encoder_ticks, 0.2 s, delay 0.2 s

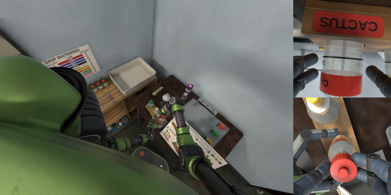R joints -32 20 64 37 -94 72, 463 86 155, 4 -1 -100, 74 -67 4, 26, tips 0 -21 145, 12 21 146, -12 22 146. L joints -33 -12 61 -103 -47 22, 457 87 74, 81 -41 -42, 46 89 0, 66, tips 0 42 146, 12 -41 147, -12 -41 146. Torso joints 803. Base. Camera 92 35 1043, 45 26 -86, 50 -87 0
1689,2270,2782,2464,977,2871,26,0,-21,145,12,21,146,-12,22,146,1675,1913,2742,871,1515,2302,66,0,42,146,12,-41,147,-12,-41,146,803,0,0,2048

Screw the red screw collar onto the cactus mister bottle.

1689,2274,2767,2464,986,2864,11,0,3,135,12,0,138,-12,0,137,1676,1913,2741,870,1516,2302,66,0,43,146,12,-41,147,-12,-41,146,803,0,0,2048
